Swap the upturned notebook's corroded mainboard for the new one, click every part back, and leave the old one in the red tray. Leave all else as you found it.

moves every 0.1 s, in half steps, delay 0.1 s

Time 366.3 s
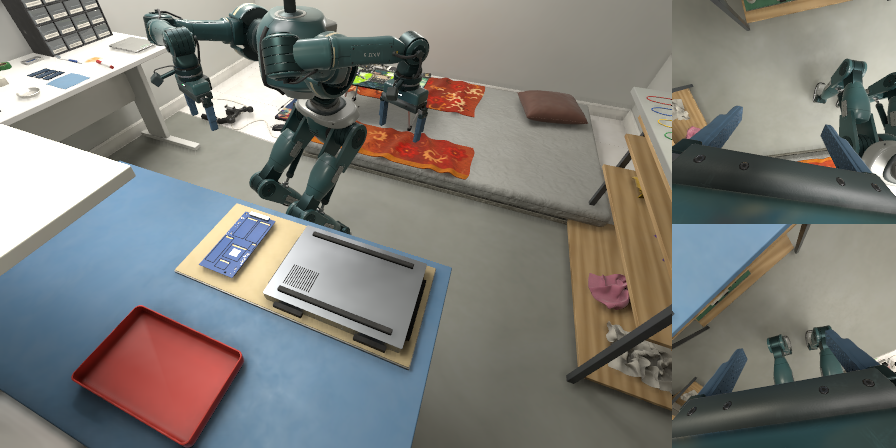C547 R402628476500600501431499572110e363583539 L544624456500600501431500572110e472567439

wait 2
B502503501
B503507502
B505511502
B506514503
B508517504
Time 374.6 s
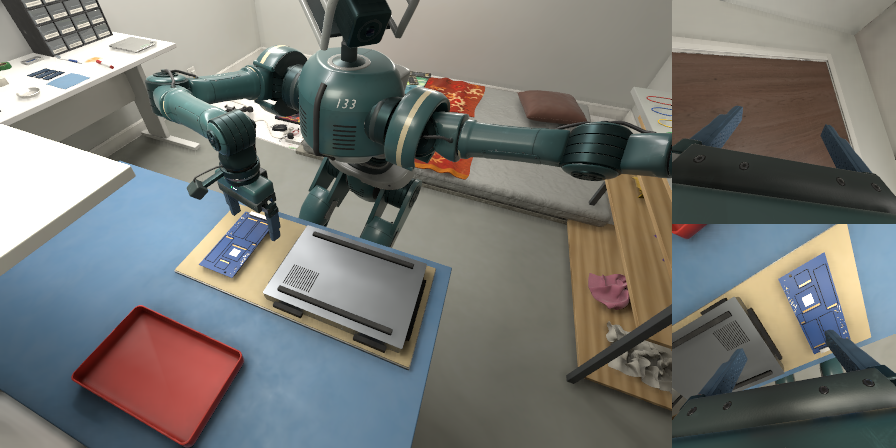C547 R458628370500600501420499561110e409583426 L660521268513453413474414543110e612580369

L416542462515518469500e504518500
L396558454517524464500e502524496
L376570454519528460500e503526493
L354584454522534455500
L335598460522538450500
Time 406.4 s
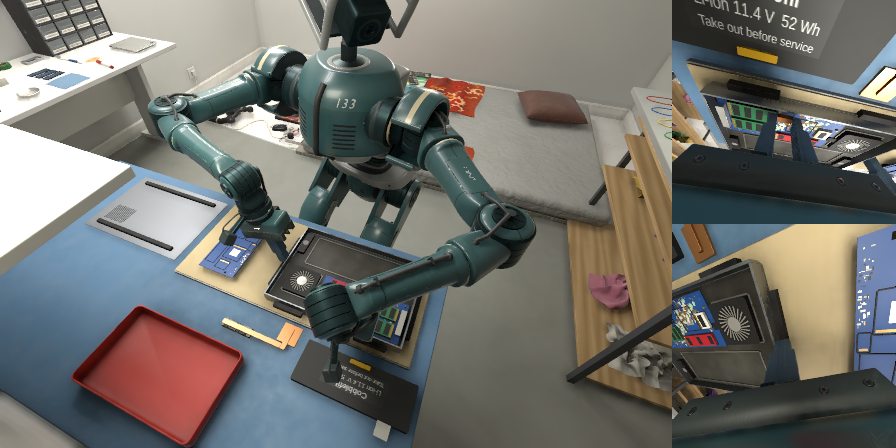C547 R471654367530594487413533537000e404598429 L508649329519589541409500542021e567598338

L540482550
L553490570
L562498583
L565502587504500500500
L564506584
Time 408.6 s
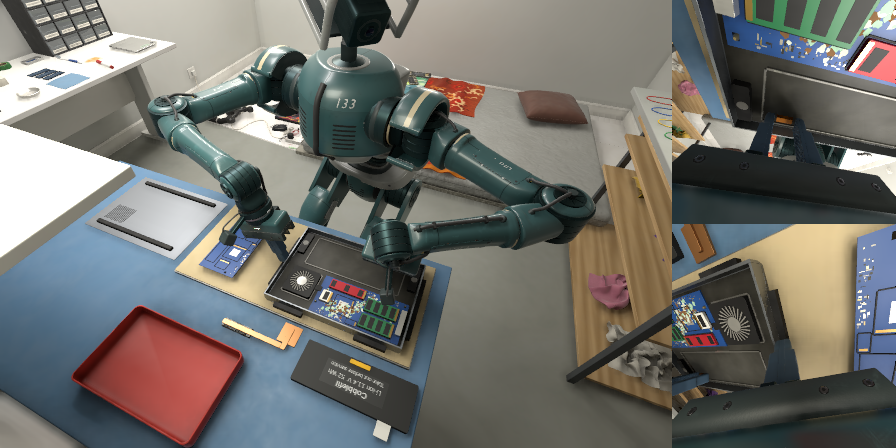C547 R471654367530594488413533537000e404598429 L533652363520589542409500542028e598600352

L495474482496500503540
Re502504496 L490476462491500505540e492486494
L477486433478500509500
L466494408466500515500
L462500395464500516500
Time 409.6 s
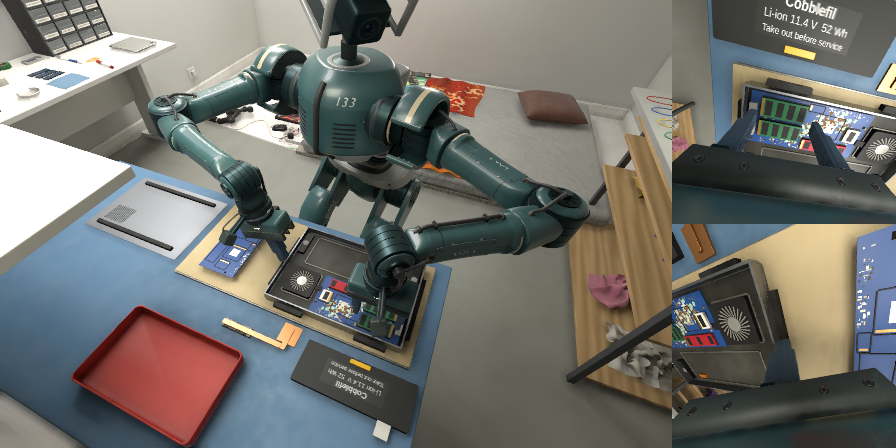C547 R471654367530594487413533537000e404598429 L519647327501600503409500542073e592598348

L493512481
hold
hold
L503500499
hold
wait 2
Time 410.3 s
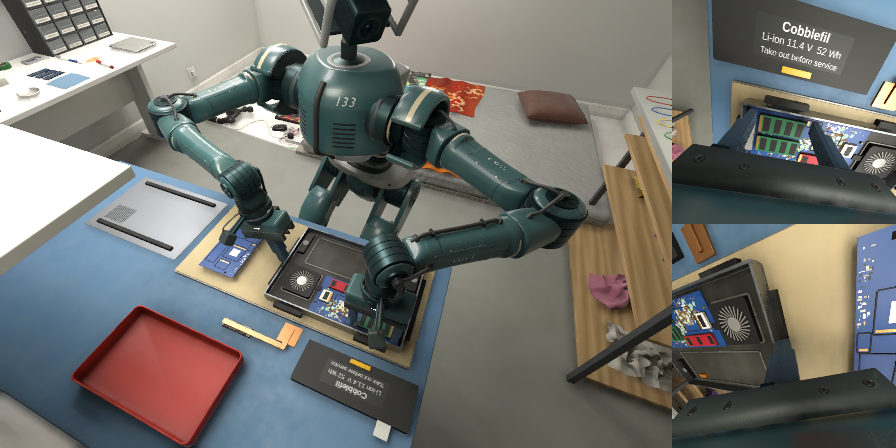C547 R471654367530594487413533537000e404597429 L518649323500600501409500542073e590597347

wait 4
L500504500
L500508500501498498500
L501512498
L501514498
L503514499
L502510501
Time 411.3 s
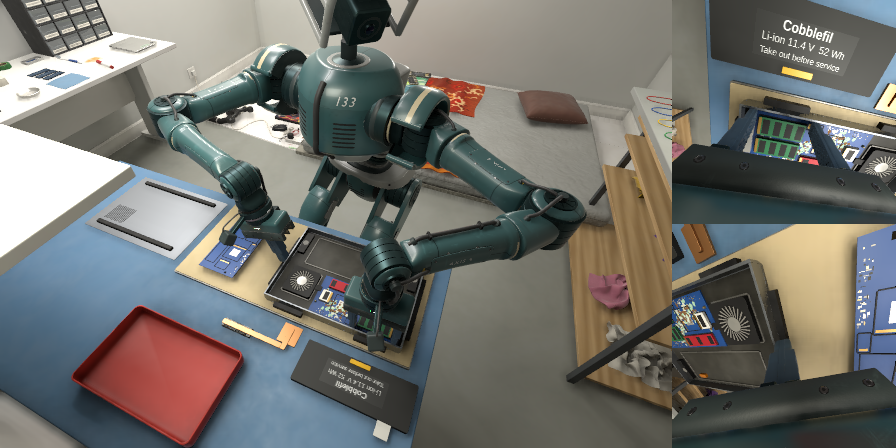C547 R471654367530594487413533537000e404597429 L518651323501600501409501541073e590598346

L502506501
hold
L501502498
hold
L501500498500500500460
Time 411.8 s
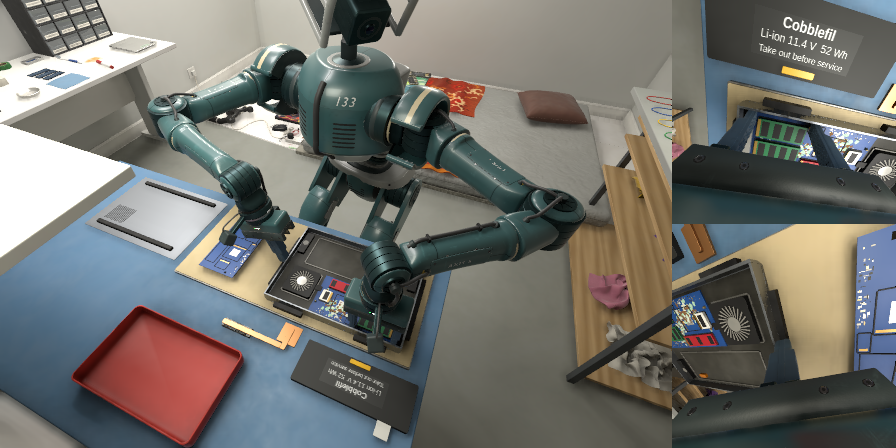C547 R471654367530594488413533537000e404597429 L518652323501600501409500541073e590598347

L503500499500500500460
L501500498500500500460
L501500498500500500490
L501500498500500500490
L503496499499500502490
L505492498
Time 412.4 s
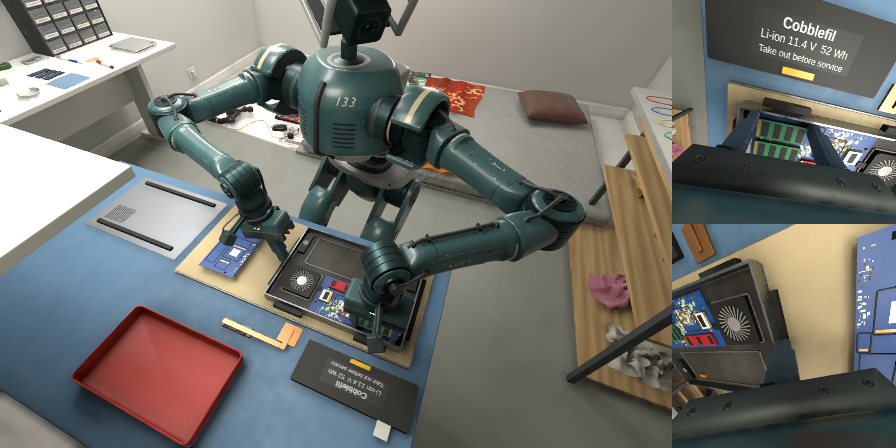C547 R471654367530594488413533537000e404597429 L518652323501600501409501541067e590598346

L505488498
L504492497
L501496498
hold
L500500500
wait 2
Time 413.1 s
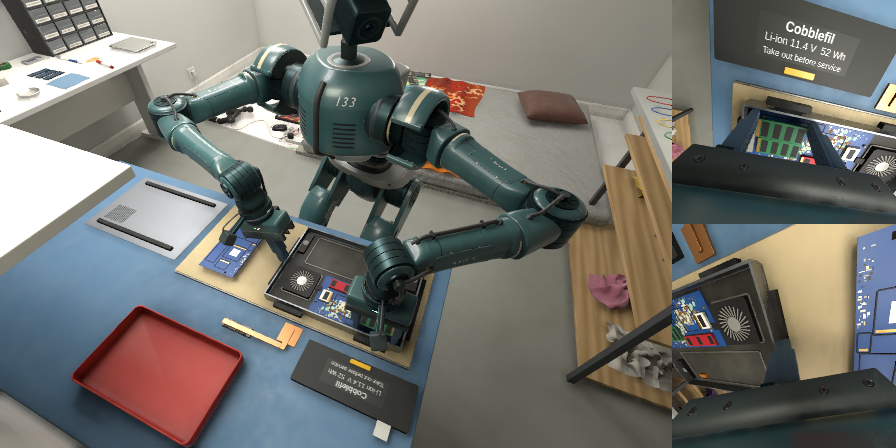C547 R471654367530594488413533537000e404597429 L519650323501600501409500541067e590598347

hold
L496492509
L491482524
L479482552
L469490574501500498500
L461496590
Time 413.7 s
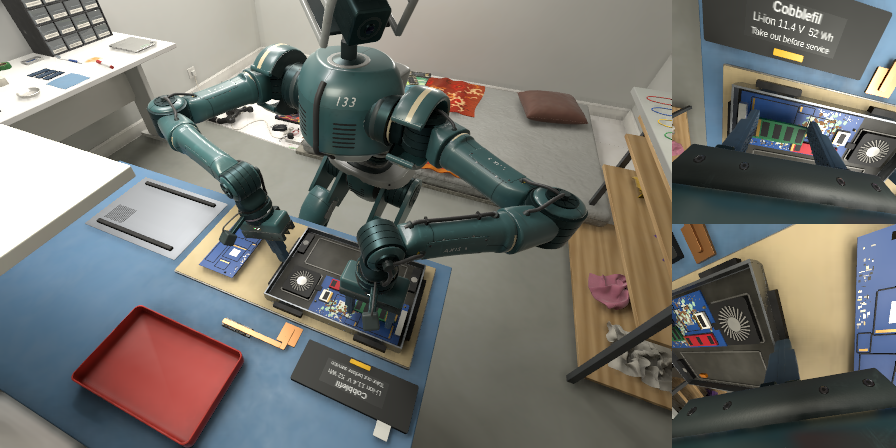C547 R471654367530594488413533537000e404597429 L515647331501600500409501541067e590597347

Re502504496 L459500598e468492484
L459500600
L458500602
L459506600
L462512593
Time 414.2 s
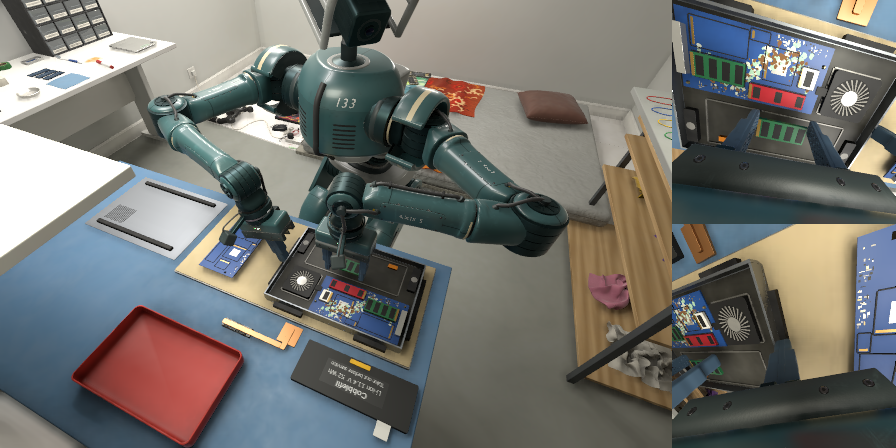C547 R471654367530594488413533537000e404597429 L503647361502600500409502541067e576596340

L471520570
L482528547e460504490
L491528522
L497522505
hold
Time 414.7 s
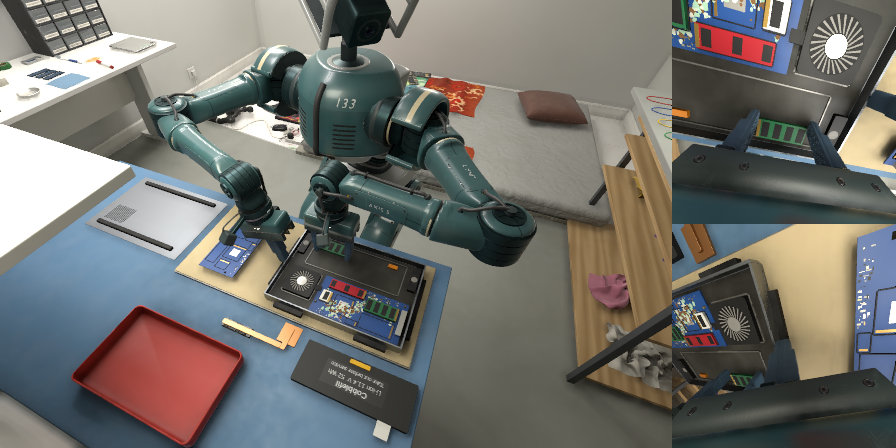C547 R471654367530594488413533537000e404598429 L499652372501600500409501541067e566597337

L501504498
hold
hold
L501500498500500500510
L501500498500500500506
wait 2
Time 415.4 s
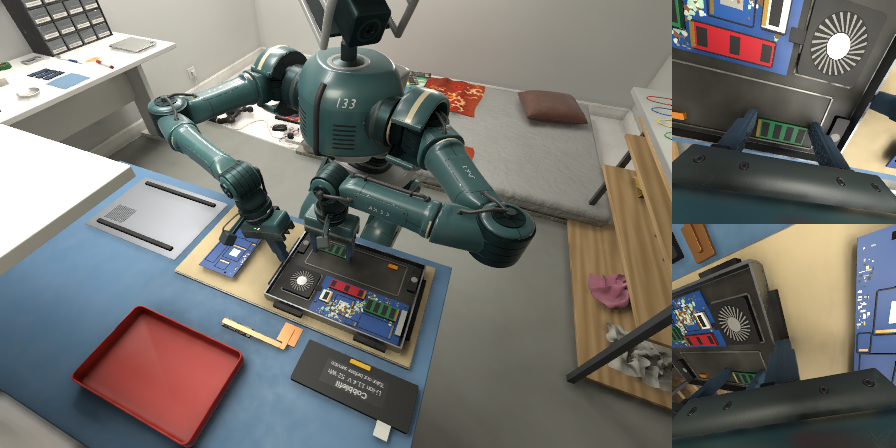C547 R471654367530594488413533537000e404598429 L499653372501600501409501541073e566598337

hold
hold
L500490500
L501480498500500500512
L505472489
L513472473
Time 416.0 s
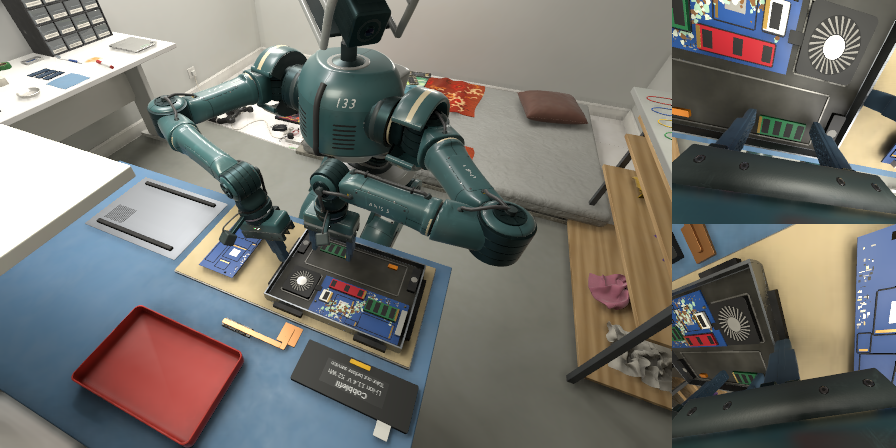C547 R471654367530594487413533537000e404598429 L499650371501600500409501541084e567596338

L522480449
L530492428
L534500421
L530506428
L522510450
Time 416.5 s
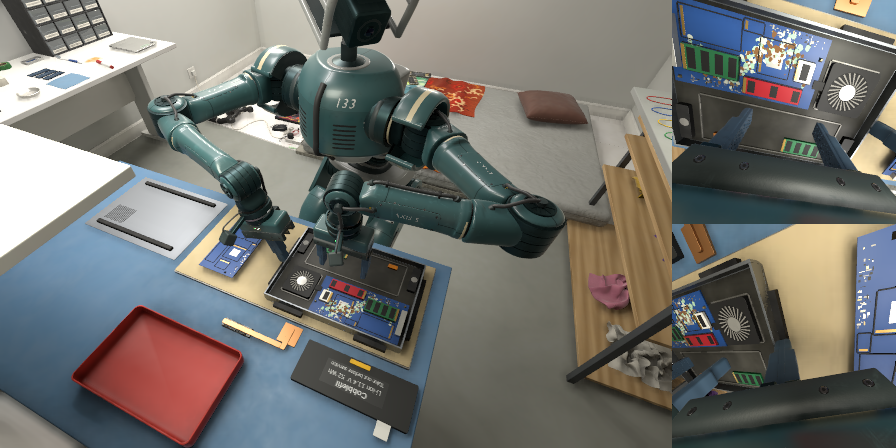C547 R471654367530594487413533537000e404598429 L506647354501600501409501541085e580596342

L514514471
L507512486
hold
L501500498
hold
hold
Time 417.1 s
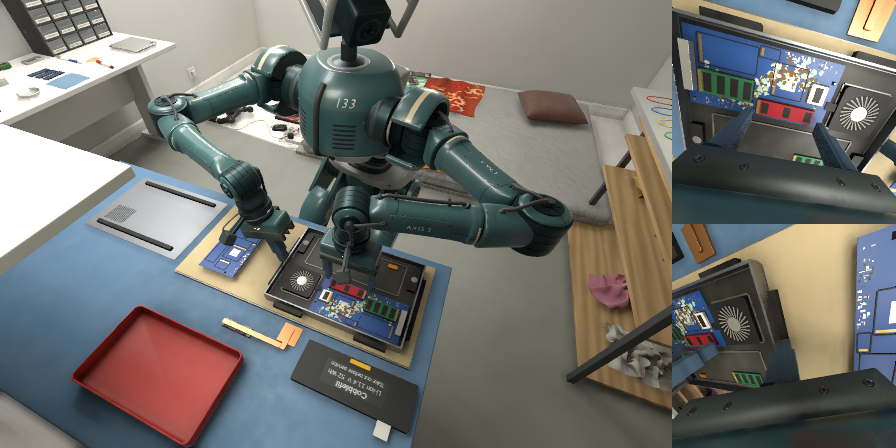C547 R471654367530594487413533537000e404598429 L508649350501600500409501541085e582597343

hold
L503508499501500503500
L503516499
L503518499
L501516498
hold
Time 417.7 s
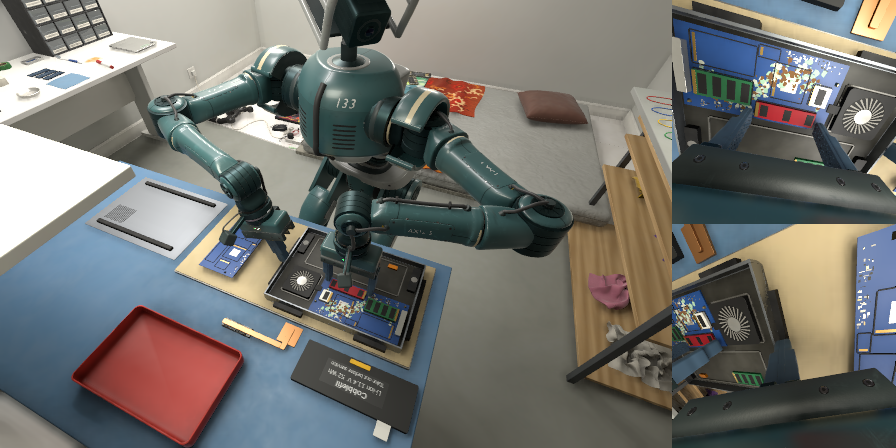C547 R471654367530594487413533537000e404598429 L508652350500600501409500541085e583598343

hold
hold
L503500499500500500460
L503500499500500500460
L503502499500500500460
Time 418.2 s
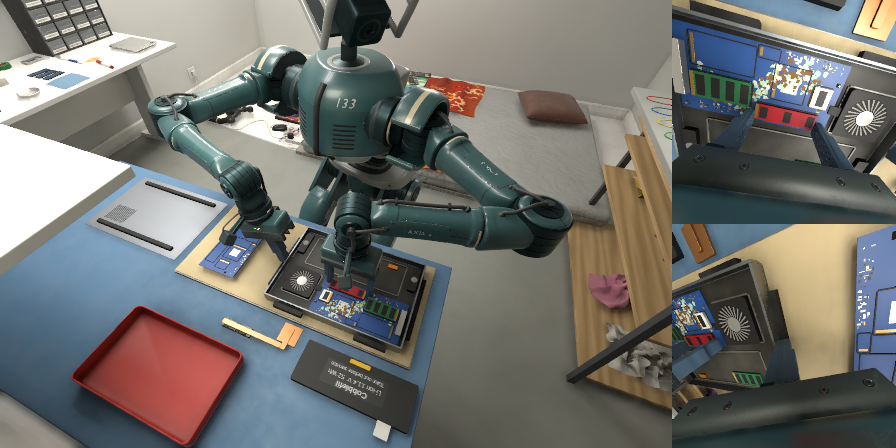C547 R471654367530594487413533537000e404598429 L508652350500600501409500541080e583599343

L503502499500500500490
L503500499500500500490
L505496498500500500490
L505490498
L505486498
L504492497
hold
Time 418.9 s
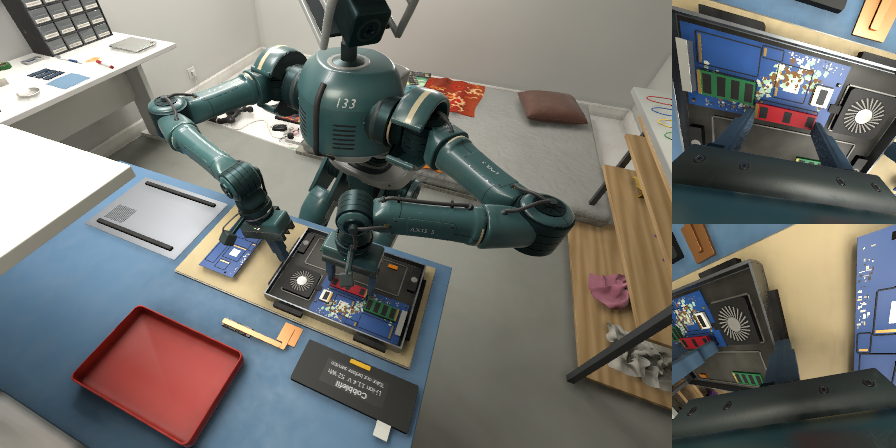C547 R471654367530594487413533537000e404598429 L509650350501600500409500541079e584598343

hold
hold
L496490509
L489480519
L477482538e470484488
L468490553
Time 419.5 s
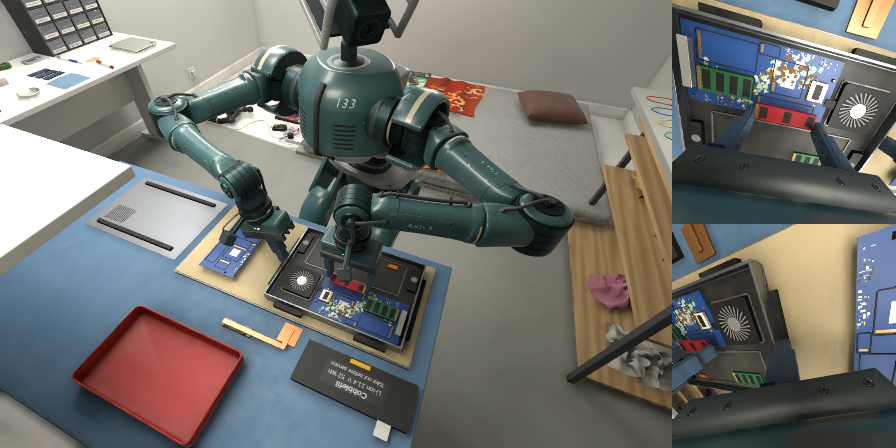C547 R471654367530594487413533537000e404598429 L507648352500600500409500541079e582597343

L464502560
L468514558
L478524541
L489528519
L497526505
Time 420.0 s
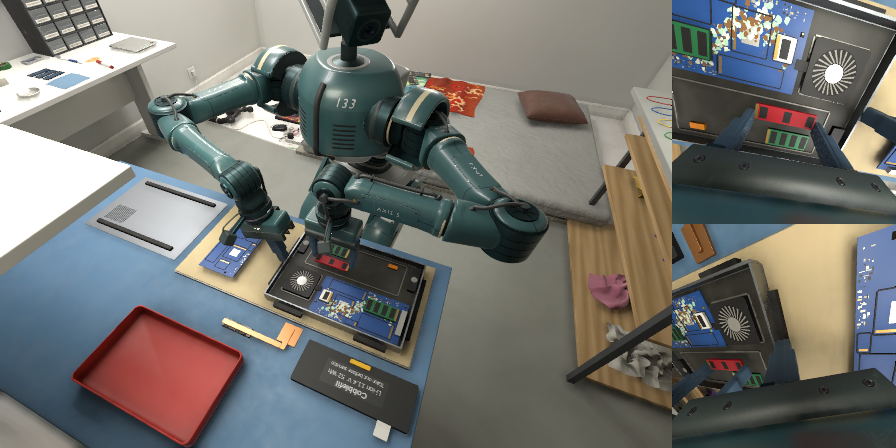C547 R471654367530594487413533537000e404598429 L499650366501600500409501541079e570596338

L500518500500502500500
L500510500
hold
hold
L503502499500500500510
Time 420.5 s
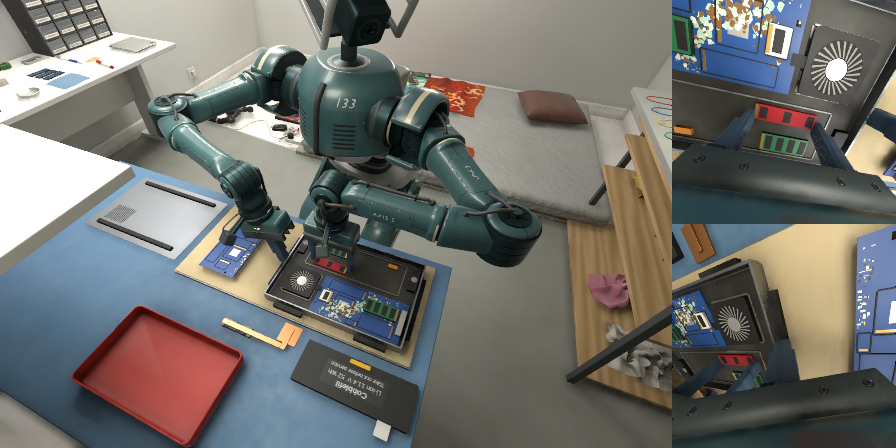C547 R471654367530594487413533537000e404598429 L499653367501600500409500542079e569598338

L503502499500500500506
hold
L501500498
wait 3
L500490500
L501478498
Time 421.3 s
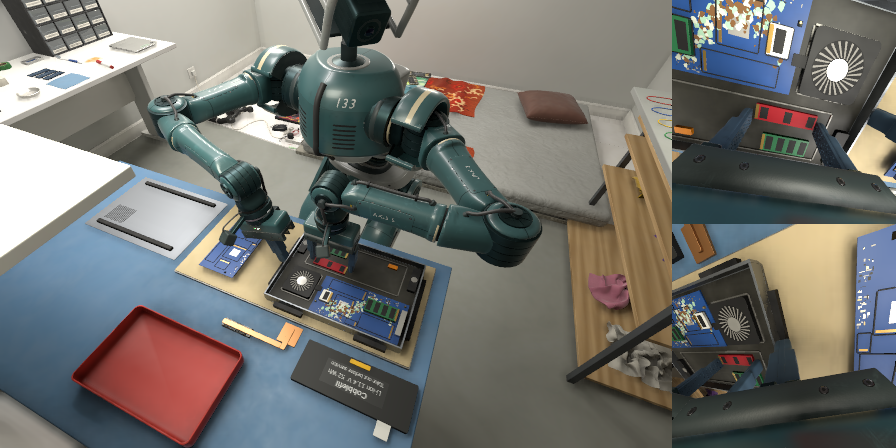C547 R471654367530594487413533537000e404598429 L499654366501600500409500542085e569598338

L509472491500508500500
L516472481500520500460
L522480473502536501460
L525492470502548501460
L528498469500556500466
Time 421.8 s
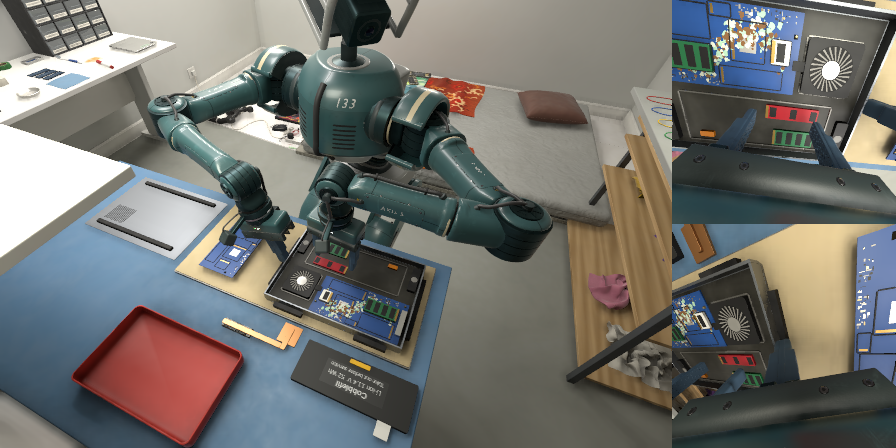C547 R471654367530594487413533537000e404598429 L501647363500600500416500555071e573596339

L527498466500560500500
L530500461500560500500
L533500458500560500500
L535500459500560500500
L536500457500560500500
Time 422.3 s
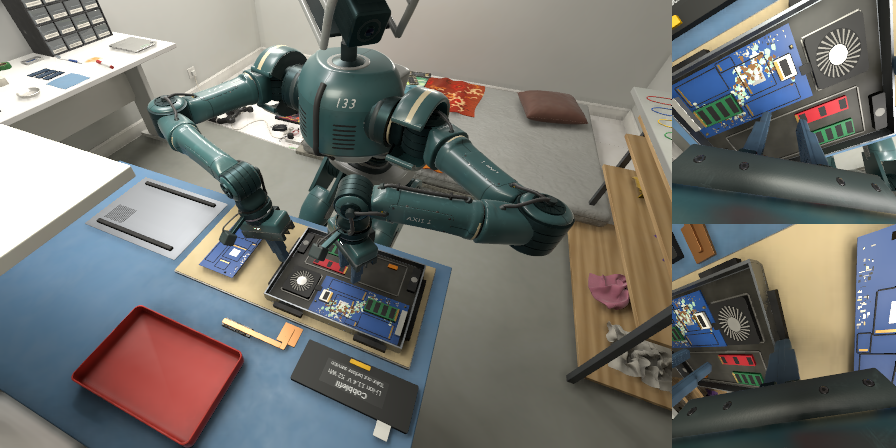C547 R471654367530594487413533537000e404598429 L509647354500600501457500590037e584597343

L536502457500560500500e536496522
L535502459500560500500
L531502464500562500500
L527504466500560500500
L525504470500552500500
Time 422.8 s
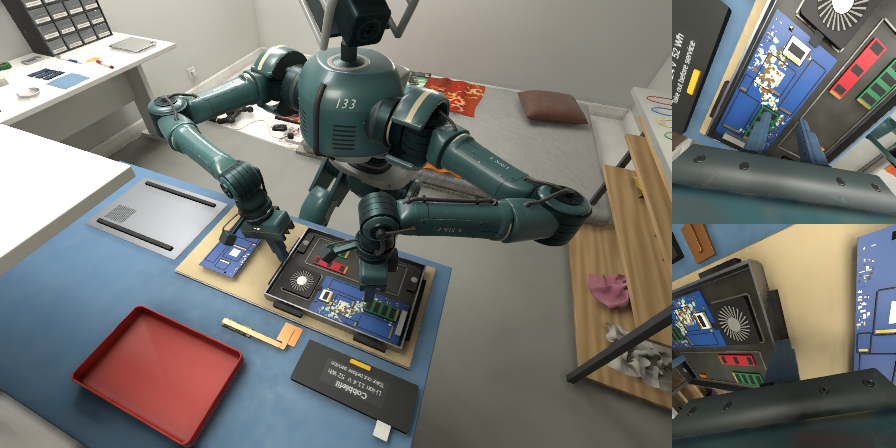C547 R471654367530594487413533537000e404598429 L518647342501600501518499598037e594597349

L524506474499540502500
L521510475499524502500
L518514477
L511510487
hold
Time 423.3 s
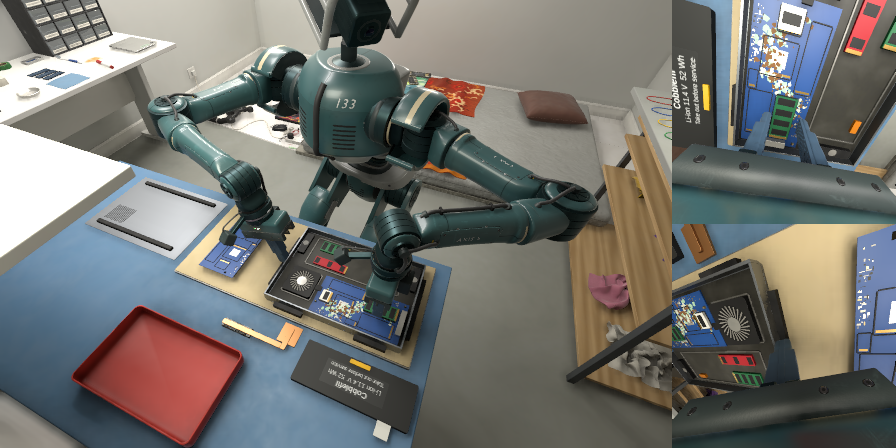C547 R471654367530594487413533537000e404598429 L523649336500600501541499591037e597598352

hold
hold
L501508498498500499500
L501514498
L500516500
L500516500
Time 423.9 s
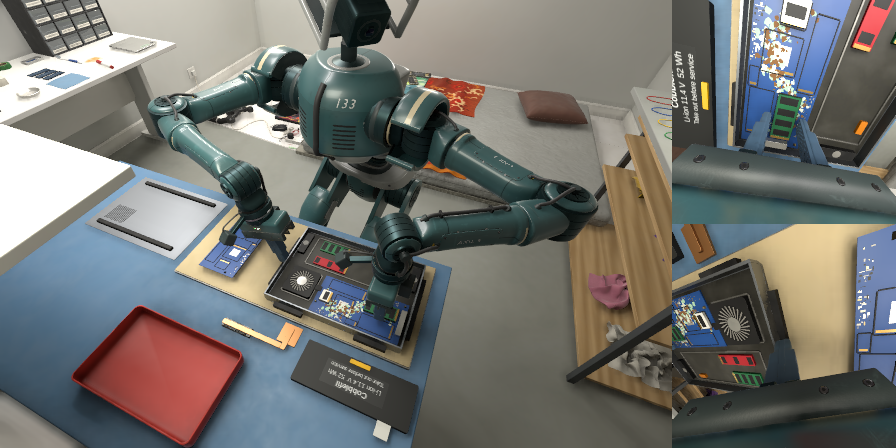C547 R471654367530594487413533537000e404598429 L524651335500600500541500591037e598598352

hold
hold
hold
L503502499501500498464
hold
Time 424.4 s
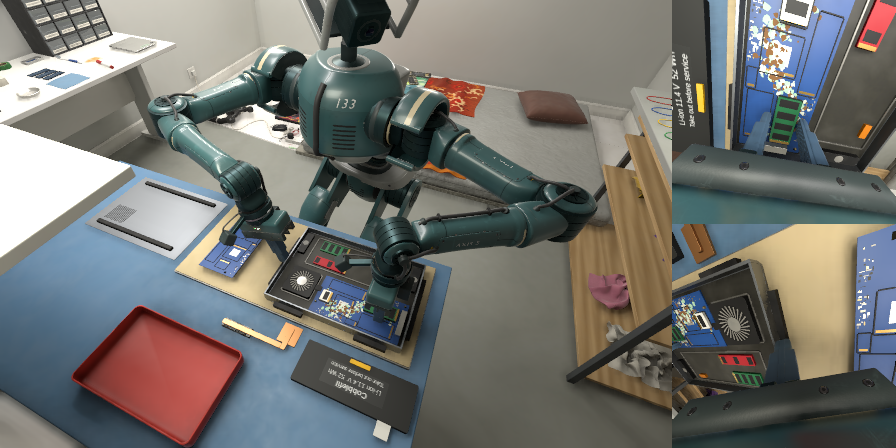C547 R471654367530594487413533537000e404598429 L524652335500600500541500591037e598599352

L501502498500500500500
hold
L501500498
L504496497
L504490497
L504488497
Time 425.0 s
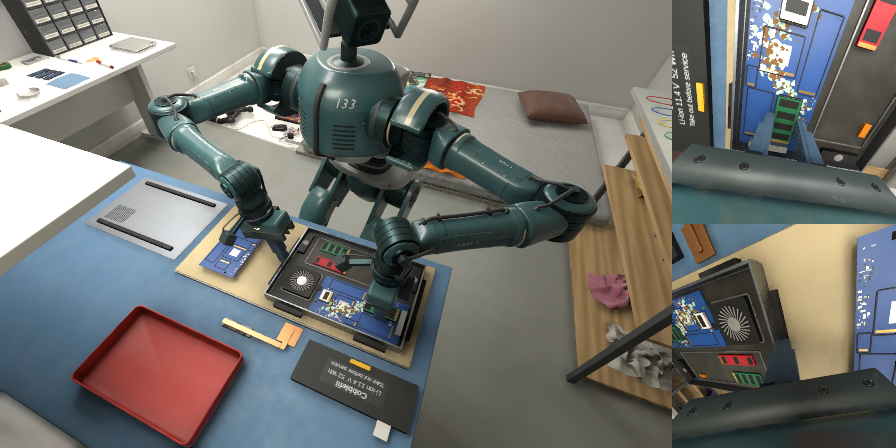C547 R471654367530594487413533537000e404598429 L524652335501600500541500591029e597599352

L503492499
hold
hold
hold
L498490513
L493482528
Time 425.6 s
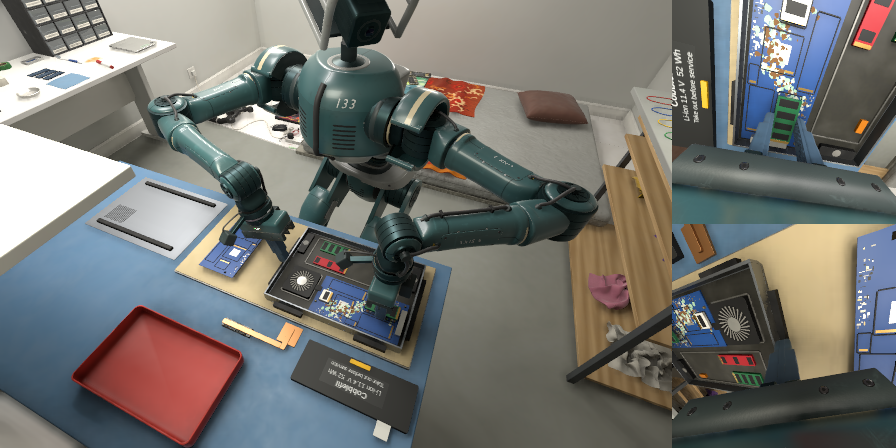C547 R471654367530594487413533537000e404598429 L524650335501600500541500591029e598598352

L486482553
L478490574
L476502586
Re502504496 L478512583e478494485
L486522562
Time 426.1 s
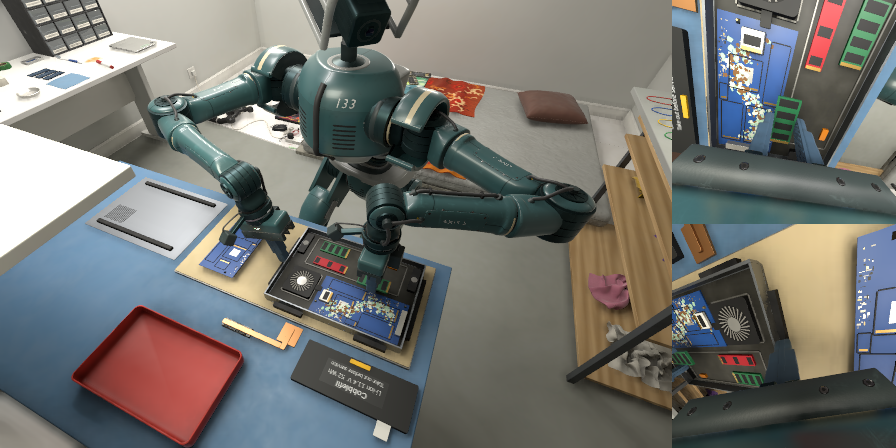C547 R471654367530594487413533537000e404598429 L520647351501600499541500591029e595598350

L491528538
L497528516
L498520504
L500512500
hold
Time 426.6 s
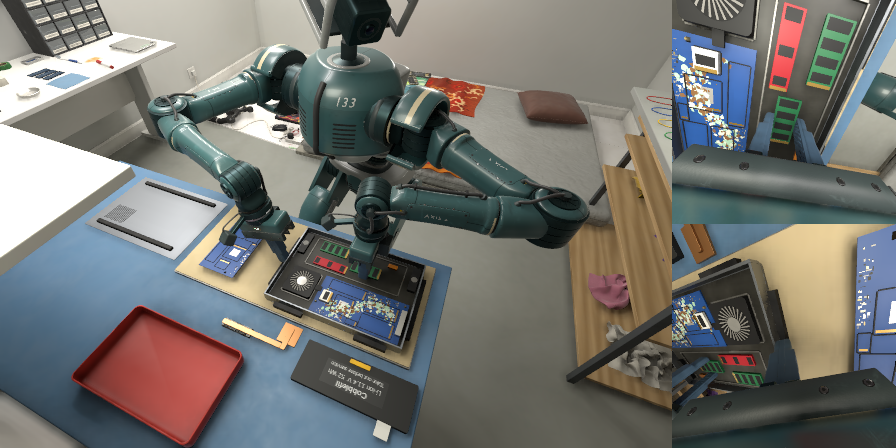C547 R471654367530594488413533537000e404598429 L518653360501600500541500591029e592599348

hold
hold
L503502499500500500510
L503502499500500500507
L501500498
L501500498
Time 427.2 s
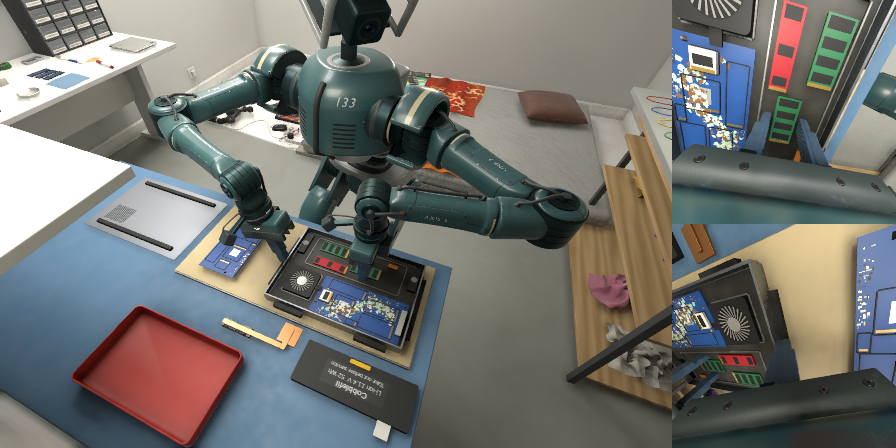C547 R471654367530594487413533537000e404598429 L518654360501600500541500591036e592599348

hold
hold
L500490500
L499478497502500501496
L487470489
L471470477
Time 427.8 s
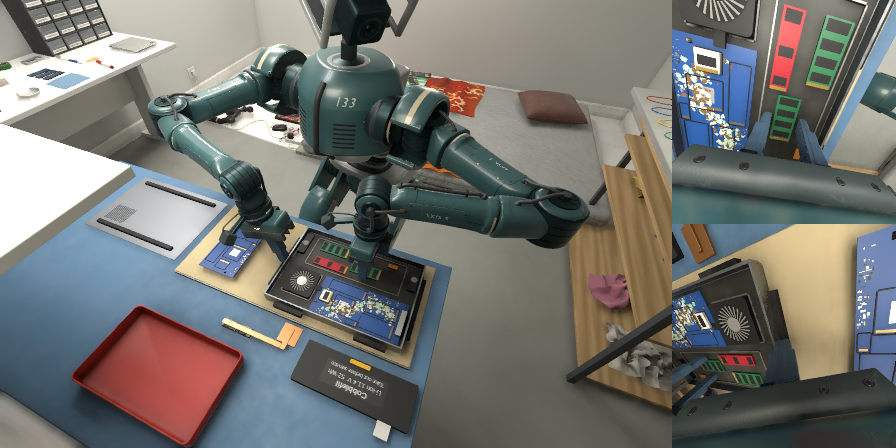C547 R471654367530594487413533537000e404598429 L518651360501600500541499591036e592598348

L448482460500500500500
L430492446
Re502504496 L425500444e426494469
L432506447498500499500
L450512460
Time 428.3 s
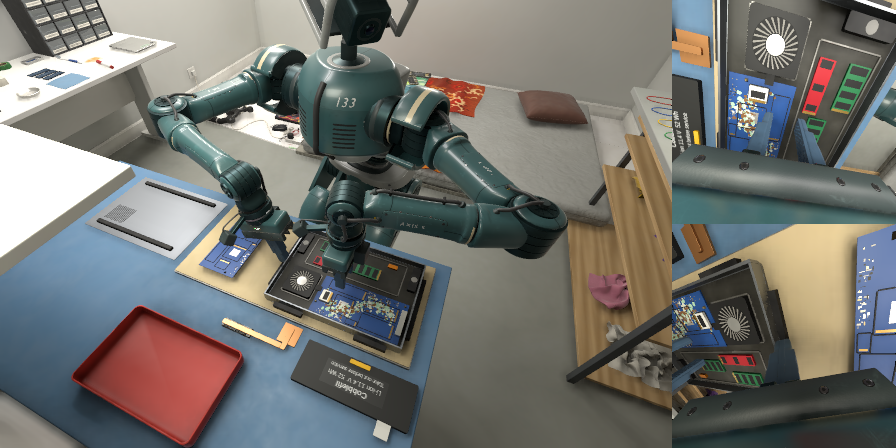C547 R471654367530594487413533537000e404598429 L501647348501600501541499591032e574597340

L470514475
L488510488
hold
hold
hold
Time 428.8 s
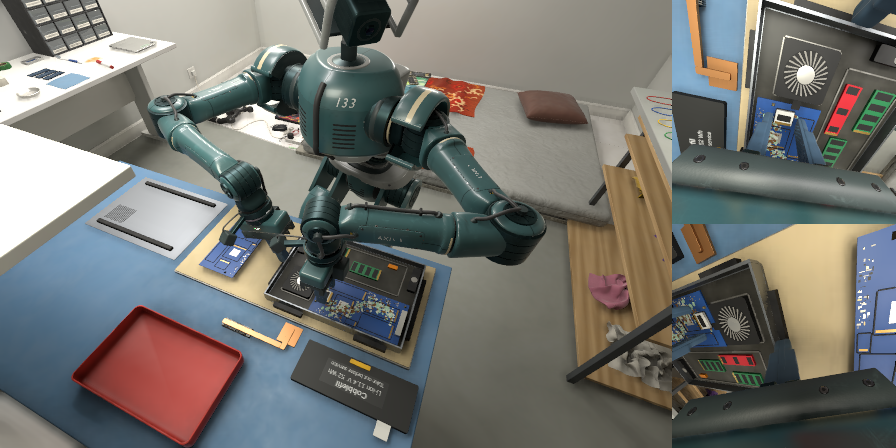C547 R471654367530594487413533537000e404598429 L495649344501600500541499591032e570597338

L501508498499500502500
L501514498
L503518499
L502514501
L502510501
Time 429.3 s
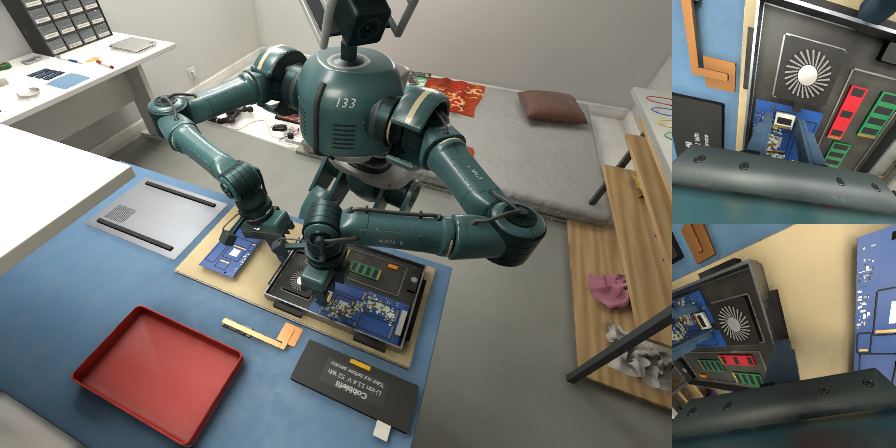C547 R471654367530594487413533537000e404598429 L495652344501600500541500591032e571598339

L501504498
hold
hold
L502502501500500500468
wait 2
L501502498
hold
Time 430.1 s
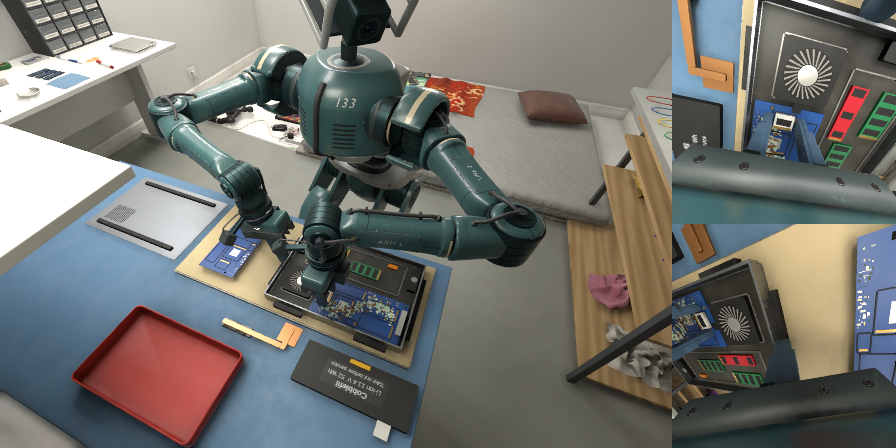C547 R471654367530594487413533537000e404598429 L495652344501600500541500591032e571599339

hold
hold
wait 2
L503498499
L505492498
L504488497
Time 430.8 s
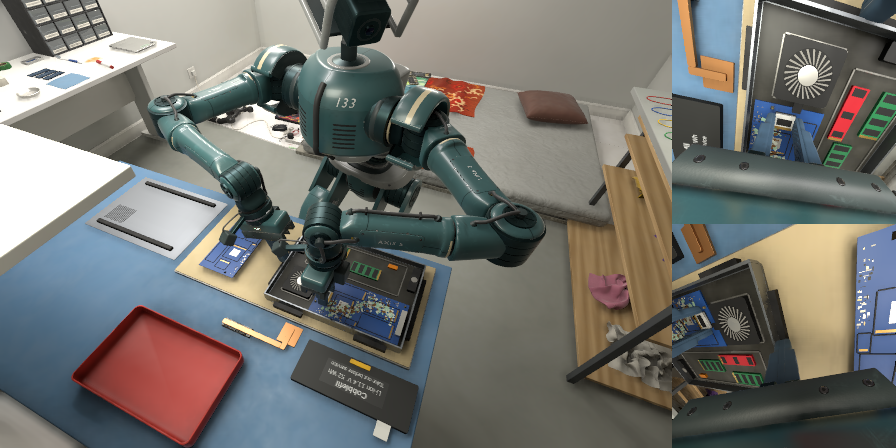C547 R471654367530594487413533537000e404598429 L495652344501600500541500591025e571599339

L504490497
hold
hold
hold
L513490504
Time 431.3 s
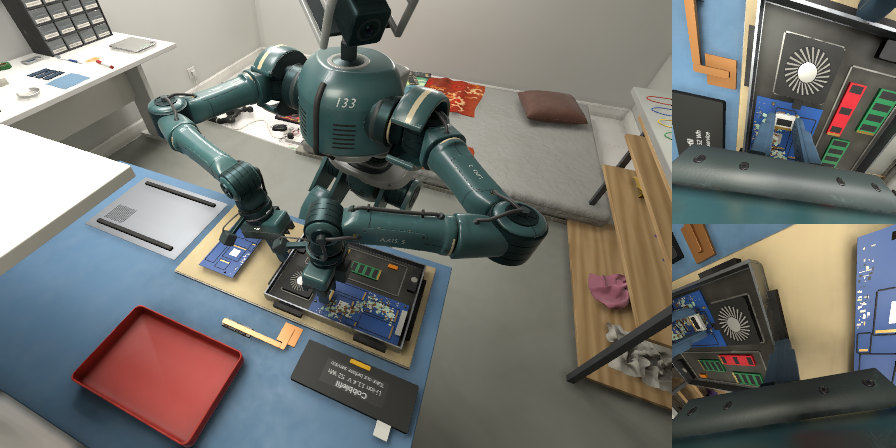C547 R471654367530594487413533537000e404598429 L496650343501600500541500591025e571598339

L529480509
L555482515
L575490520502500501500
L588496525
L593502529503500499500
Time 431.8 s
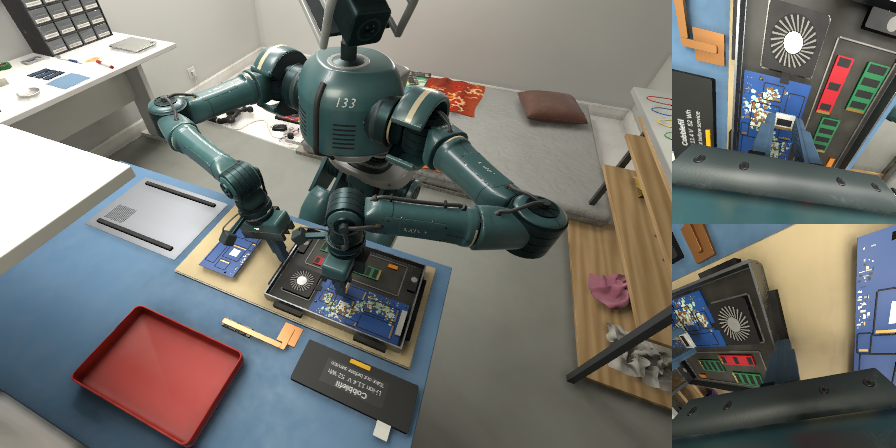C547 R471654367530594488413533537000e404598429 L507647347500600499541500591025e582597343

L593508529
L584514525
L563522517501500498500
L540528510
L518526504
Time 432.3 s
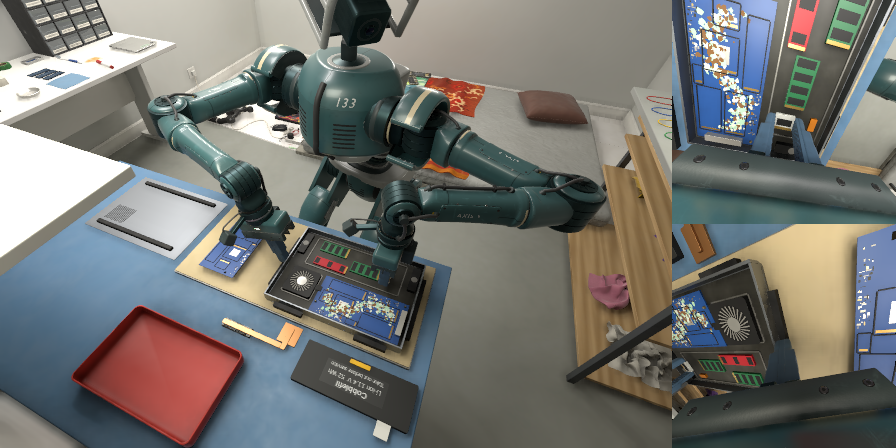C547 R471654367530595488413533537000e404598429 L529649353501600500541500591025e604598357

L506520501
hold
L501504498
hold
hold
L501502498500500500510
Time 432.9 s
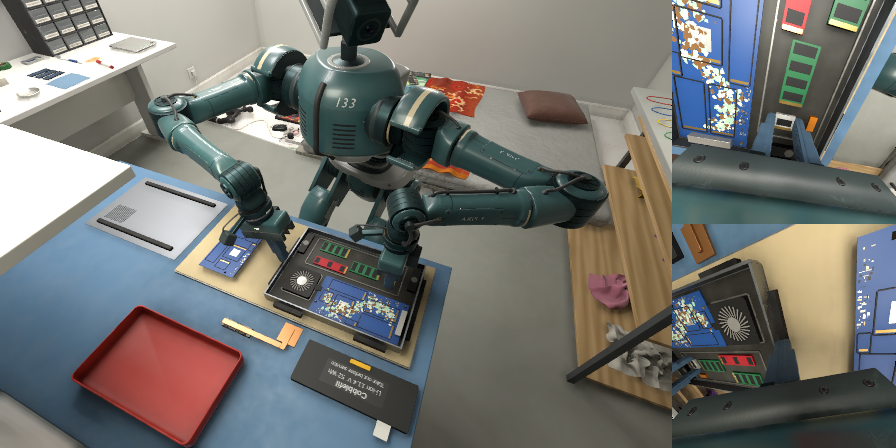C547 R471654367530594487413533537000e404598429 L531653354501600500541499591025e606598359

L501502498500500500507
hold
L500500500
hold
hold
hold
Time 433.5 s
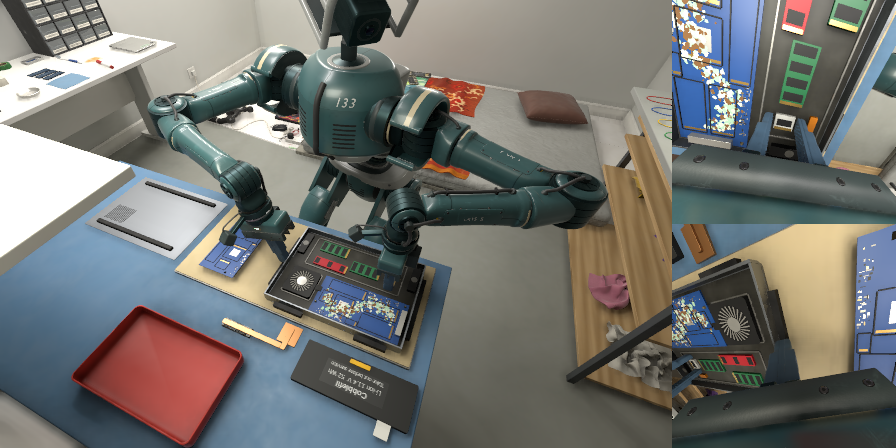C547 R471654367530594487413533537000e404598429 L531653354501600500541499591032e606598359

L501490498
L498480499
L485472499
L467472500500500500540
L439480497500500500540
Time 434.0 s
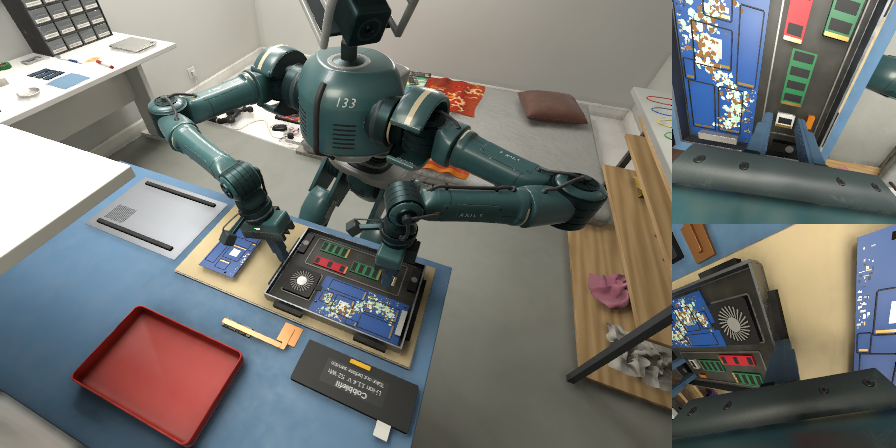C547 R471654367530595487413533537000e404598429 L528649354501600500541499591032e604598358

L413490496500500500539
Re502504496 L402498497e400490436
L397500497e395484445
L395500496499500502500e393492455
L400502496e398500467
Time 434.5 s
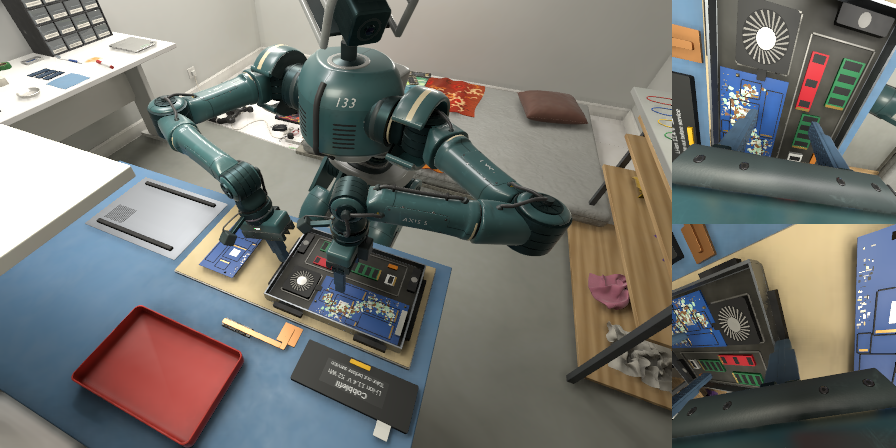C547 R471654367530594487413533537000e404598429 L504647353502600500541499591074e581596342

Re504498495 L408504498
L417508498
L444514497498500504500
L468518498
L486510498
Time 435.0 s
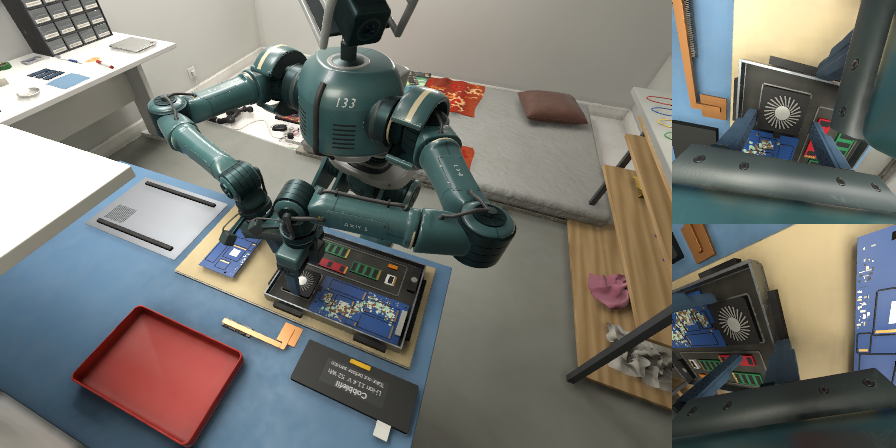C547 R471654367530594487413533537000e404597429 L483649353500600500541500591074e558596336

hold
L499504497
L501504498
hold
L501510498
L501518498
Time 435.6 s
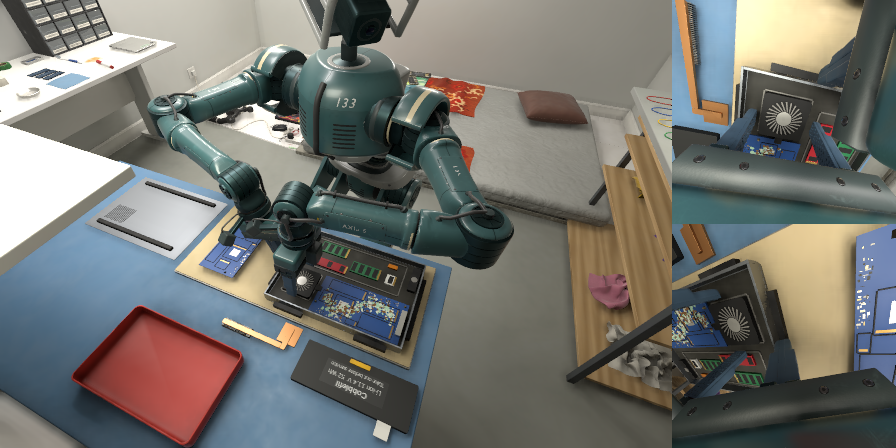C547 R471654367531594488414534538000e403598429 L482649353498600500542501591074e557597336

L501522498
L503524499
hold
hold
hold
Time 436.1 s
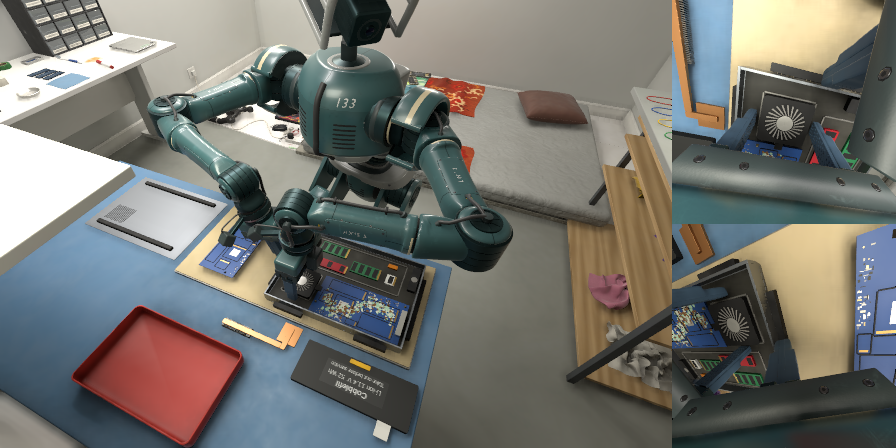C547 R471654367532594488414534538000e403598429 L482653353498600501541500591074e557599336

hold
L503500499499500497460
L502500501500500500460
L500500500500500500460
L501500498500500500460
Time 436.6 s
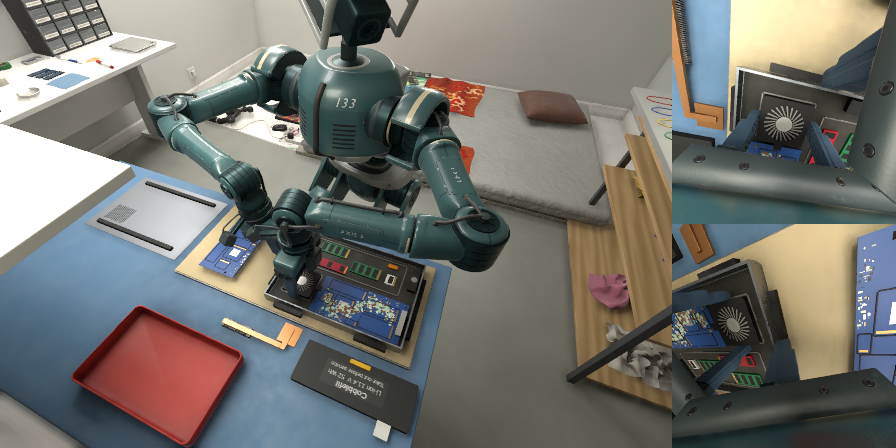C547 R471654367530594488413533537000e404597429 L482653353500600501541500591066e556599336

L501500498500500500490
L504496497500500500490
L506492496500500500490
L506488496
L505490498
L503494499
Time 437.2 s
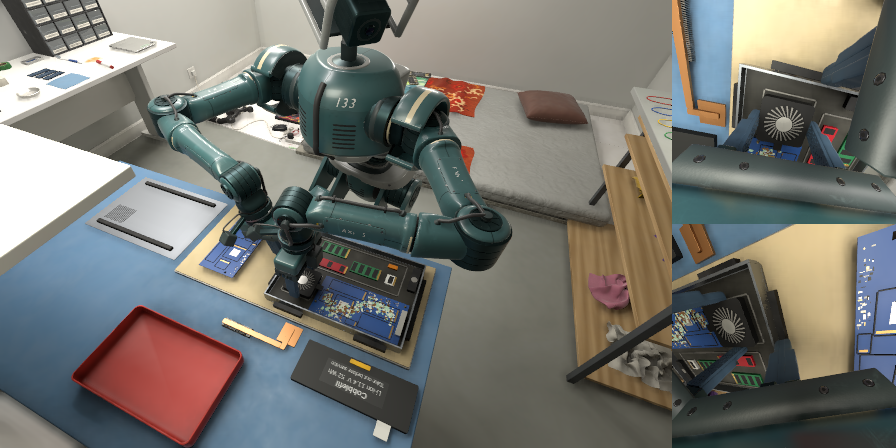C547 R471654367530595488413533537000e404597429 L482651353500600500541500591065e557598336

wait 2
L500500500
R510498498 L500498500
R499494502 L500488500
R485488508 L497480501
R471472515 L479478501
